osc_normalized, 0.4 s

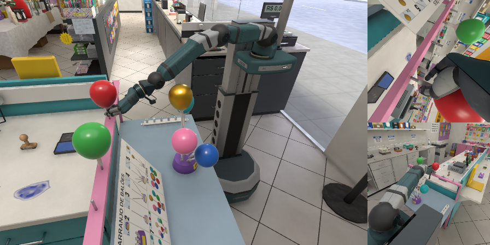R 308 -841 202, -33 -84 -42, 93 -37 0, 8, tips 15 31 125, 15 65 125, 6 44 74. Base. Camera 1054 -720 673, -77 21 -60, 25 97 3

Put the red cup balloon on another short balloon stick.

[0.000, 0.000, 0.000, 0.000, 0.000, 0.000, 0.99, 0.001, 0.029, 0.000, 0.004, -0.039, 0.001, 0.000, 0.000, 0.000, 0.000, 0.000, 0.000]
